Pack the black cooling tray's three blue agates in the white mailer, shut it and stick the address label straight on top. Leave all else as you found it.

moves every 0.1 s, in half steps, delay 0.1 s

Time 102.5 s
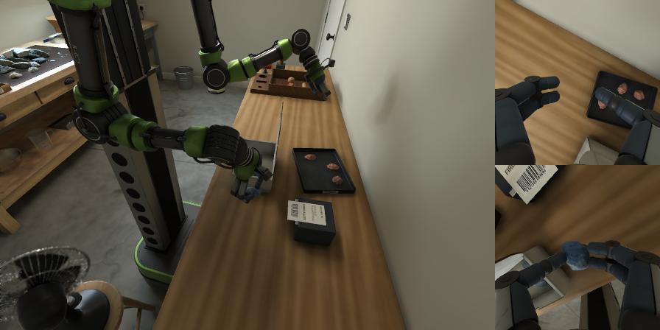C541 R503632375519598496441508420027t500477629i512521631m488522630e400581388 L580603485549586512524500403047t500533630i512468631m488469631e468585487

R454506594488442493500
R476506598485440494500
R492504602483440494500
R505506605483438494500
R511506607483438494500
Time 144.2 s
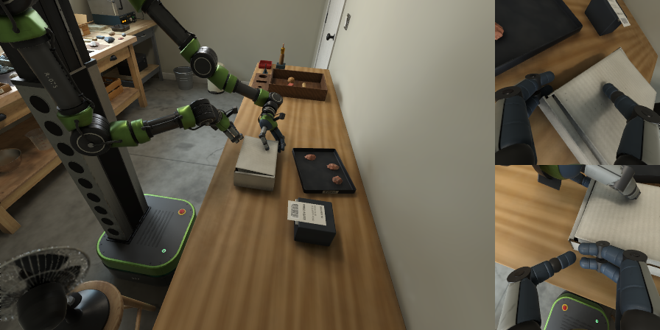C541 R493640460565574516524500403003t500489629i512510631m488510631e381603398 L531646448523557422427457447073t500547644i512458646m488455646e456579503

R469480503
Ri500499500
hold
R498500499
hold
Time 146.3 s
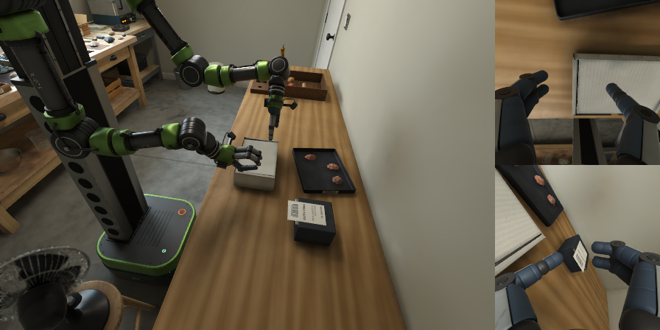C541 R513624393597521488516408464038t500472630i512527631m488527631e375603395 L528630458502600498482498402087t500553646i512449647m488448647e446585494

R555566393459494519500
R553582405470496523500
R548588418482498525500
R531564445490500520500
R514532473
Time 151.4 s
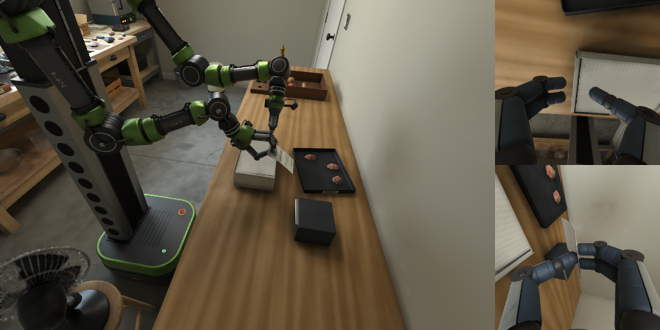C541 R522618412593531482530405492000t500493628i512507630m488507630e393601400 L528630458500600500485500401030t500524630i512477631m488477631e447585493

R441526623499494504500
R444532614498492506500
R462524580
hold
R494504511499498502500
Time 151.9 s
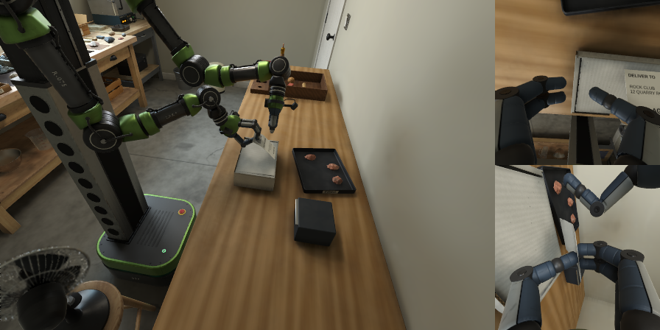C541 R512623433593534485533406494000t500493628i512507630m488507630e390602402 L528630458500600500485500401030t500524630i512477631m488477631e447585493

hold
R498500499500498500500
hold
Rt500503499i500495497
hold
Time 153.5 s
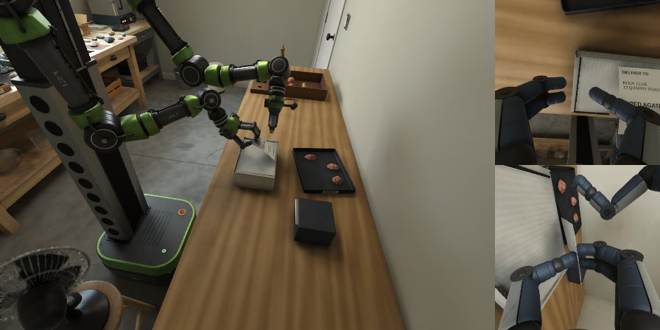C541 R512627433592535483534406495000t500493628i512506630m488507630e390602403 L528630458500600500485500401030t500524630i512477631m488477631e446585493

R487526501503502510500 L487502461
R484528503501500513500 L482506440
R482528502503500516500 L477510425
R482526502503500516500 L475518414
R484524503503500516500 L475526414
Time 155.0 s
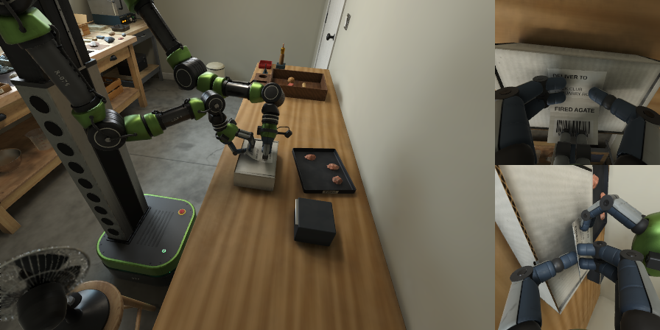C541 R507639434582555484554416491000t500493628i512506630m488507630e393601404 L521644431500600500485500401029t500524629i512477631m488477630e444585483

R497498501t500501500i500499500m500499500
R496496500t500499500i500501500m500501500
R495496502t500498500i500502500m500503500 Lt500501501
R495496502t500496500i500503500m500504500
Rt500496499i500505500m500505500
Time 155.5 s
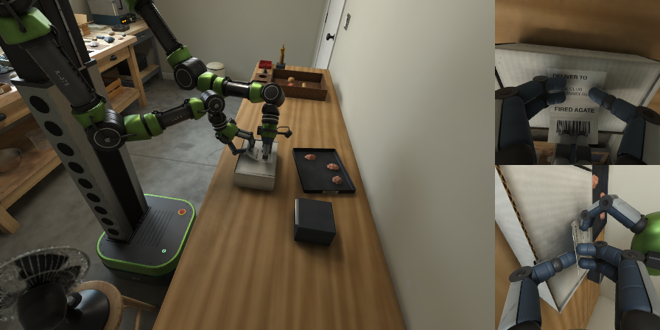C541 R506638434582555484554416491000t500491629i512507630m488509630e392601404 L521644431500600500485500401029t500523629i512477631m488477630e444585483

R495498502t500494499i500506500m500505500
Rt500495499 Lt500502502m500500501
Rt500496499
hold
R496498500
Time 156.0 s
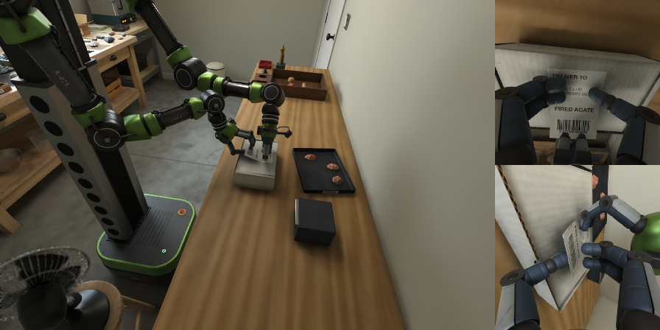C541 R506638434582554484554416492015t500482630i512513630m488514630e392601404 L521644431500600500485500401029t500523629i512477631m488477630e444585483

R494498500
hold
Rt500502499
Lt500503502
Rt500503499
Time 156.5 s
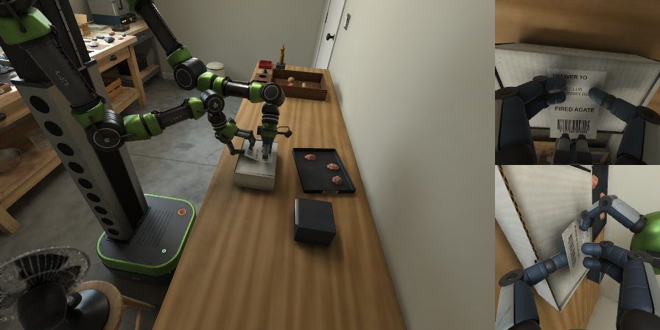C541 R506638434582554484554416491015t500482630i512514630m488514631e392601404 L521644431500600499485499401029t500524629i512477631m488477630e444585483

R493500502
Rt500503499
Ri500501501 Lm500499501
hold
hold
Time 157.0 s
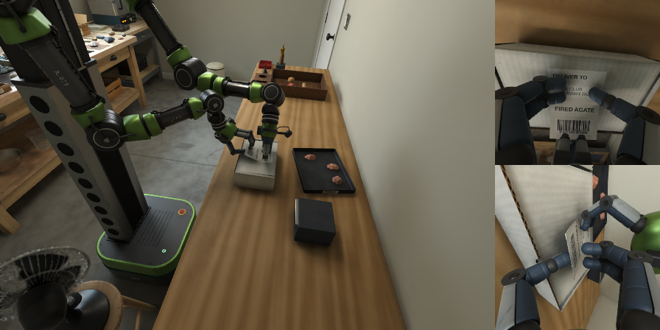C541 R506638434582554484554416491012t500485629i512514631m488514631e392601404 L521644431500600499485499401029t500524629i512477631m488477630e444585483

R496498500t500501500
hold
hold
Lt500504502
hold
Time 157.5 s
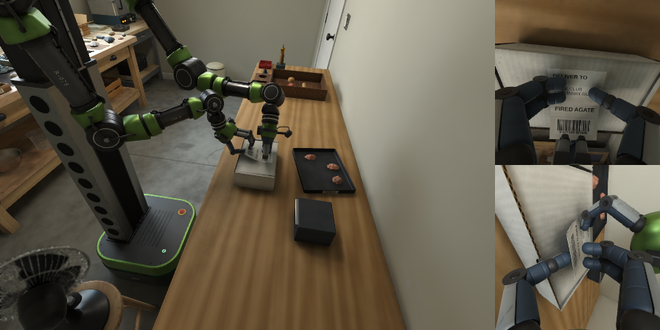C541 R505638434582554484554416492012t500485630i512514631m488514631e392601404 L521644431500600499485499401029t500524629i512477631m488477630e444585483

hold
R496500500
Rt500500499
R494500500t500499500
R491498501 L497506501
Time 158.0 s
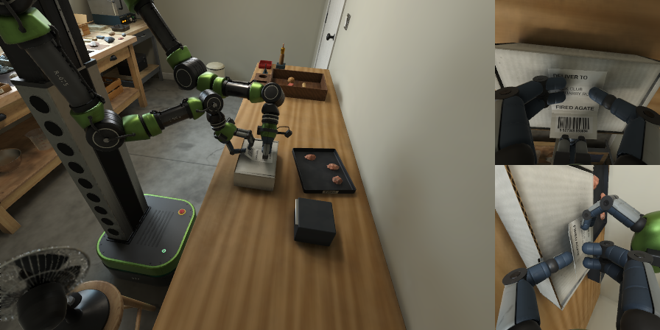C541 R505638434582555484554416492012t500485629i512514631m488514631e391601404 L521644431500600499485499401030t500524629i512477631m488477631e444585483

R487498501 Lm500500499
R482498502
R473498503
R464494506 L497504501
R448488508 L495496502
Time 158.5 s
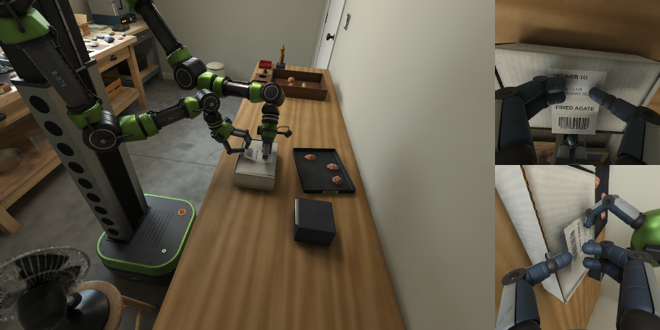C541 R500638435582555484554416492013t500484629i512514631m488514631e388602402 L521644432500600499485499401030t500524629i512477631m488477630e444585483

R435482508501500498500 L489488502
R424474497500498489500 L468486505
R417468482499496480500 L450488507t500501500
R419462465498494476500 L450502509t500498499
R426458453498496478500 L464516506t500497499
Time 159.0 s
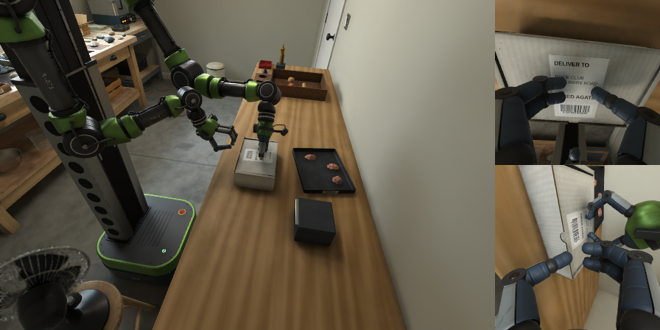C541 R485632433587547485547412493013t500484629i512514631m488514631e373603394 L515642433500600500485500401033t500527631i512477631m488477630e438589485

R440458439499498480500 L482518502t500497499
R450458430497500484500 L494510500
R454458425497500486500 L495496502
R456458430499500487500 L490486505
R467470451 L469482508
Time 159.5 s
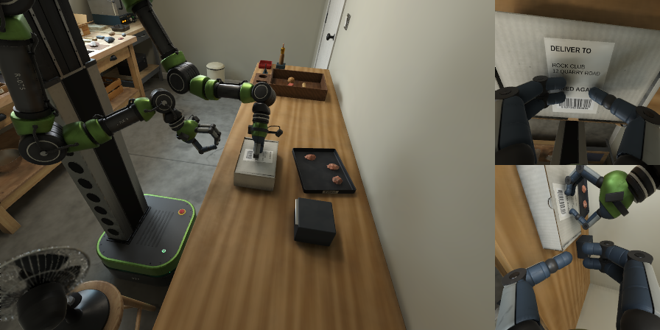C541 R475624420592537486537407494013t500484629i512514631m488514631e358601385 L513644433500600500485500401030t500524630i512477631m488477630e436590485

L452488510
R493494495499500497500 L452504510
L467518507
L486518503
hold
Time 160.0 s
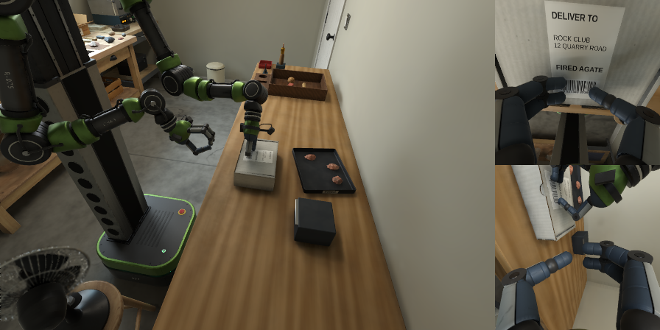C541 R472621415593534486534406495013t500484629i512514631m488514631e350599382 L505644434500600500485500401030t500524630i512477631m488477630e429594488

hold
hold
R494496487t500496500i500504500m500504500 L496474505501500498500t500505500i500496500m500496500
R492494476t500487500i500513500m500513500 L493446512498500493500t500516505i500487504m500488505
R490492464t500485500i500516500m500516500 L489422530497500480500t500517508i500486507m500487507
R488492463t500488500 L480416552496500466500t500511507i500489507m500489507
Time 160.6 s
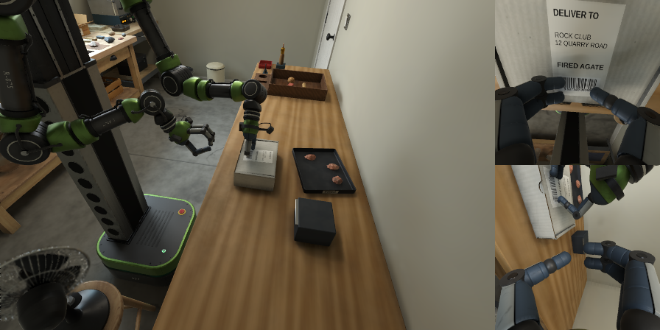C541 R471621413593534486534406495026t500477630i512521631m488521631e348598383 L505639435503600499485500401044t500532632i512470633m488470633e427595489

R486490463 L471426577495500457500m500494504
R486492463 L467436594494500455500
R488492463 L462448606493500457500
R490492464 L461454609495500457500
R493494474 L461456609494500459500
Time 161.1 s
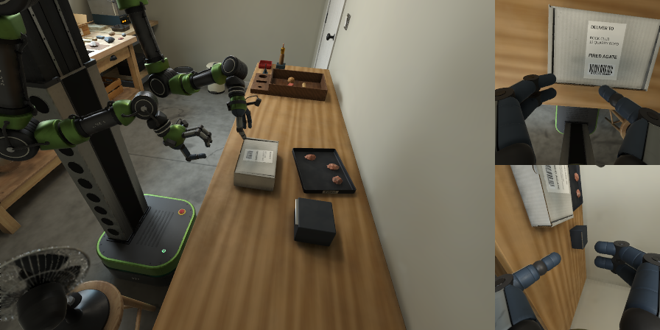C541 R469619405593534486534406494045t500469630i512531631m488530631e343596384 L500625450530595495485500401060t500539637i512462639m488462638e409601498

L462460601495500462500
L473470571497500473500
L485484535499500485500
hold
L500500500
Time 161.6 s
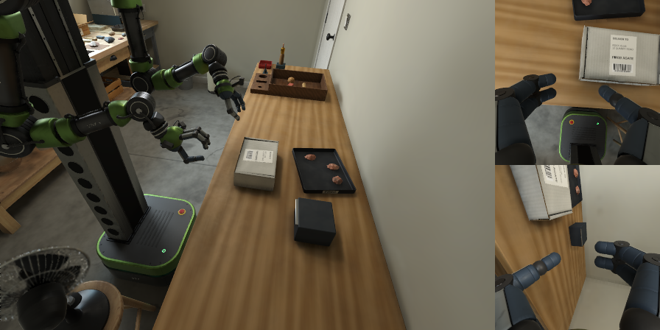C541 R468618402593534486534406495045t500468630i512531631m488531631e340596386 L494618469552585492485500401060t500539637i512462639m488462638e389603505

hold
hold
R497500501
hold
hold
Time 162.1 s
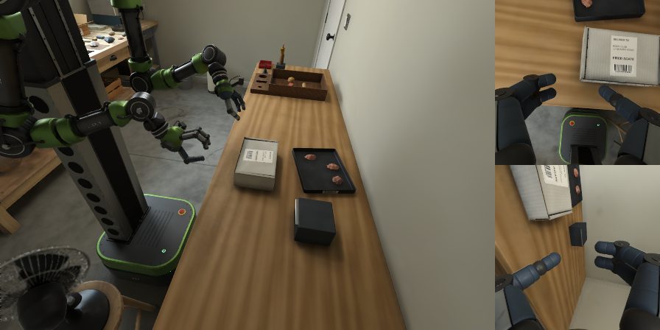C541 R468618402593534486534406495045t500468630i512531631m488531631e340596386 L494618469553585492485500401060t500539637i512462639m488462638e389603505

hold
hold
hold
hold
hold
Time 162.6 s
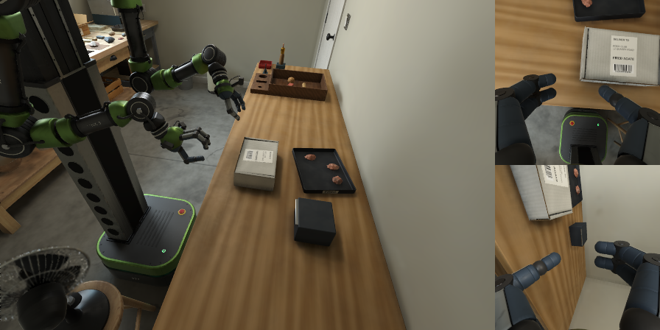C541 R468619402593534486534406495045t500468630i512531631m488531631e340596386 L494618469552585492485500401060t500539637i512462639m488462638e389603505

hold
hold
hold
hold
hold
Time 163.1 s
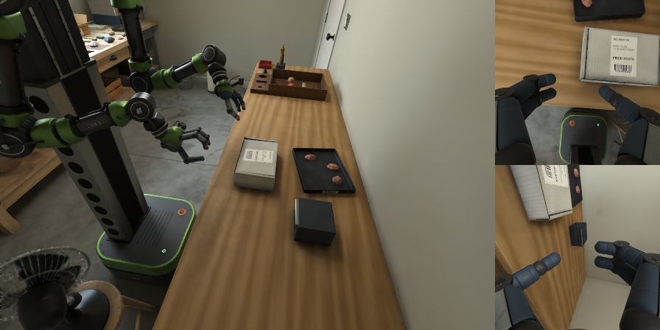C541 R468619402593534486534406495045t500468630i512531631m488531631e340596386 L494618469552585492485500401060t500539637i512462639m488462638e389603505

done
